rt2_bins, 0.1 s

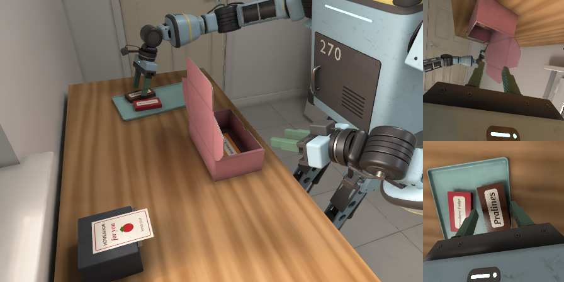R 622 -462 901, 33 8 -94, 25 -97 0, 71. L 396 198 1058, 35 -86 -37, 93 37 2, 39. Base. Camera 727 626 1434, -28 -75 -60, -94 35 1

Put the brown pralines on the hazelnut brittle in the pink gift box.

0 128 128 125 128 128 128 90 128 128 128 128 128 128 165 128 128 128
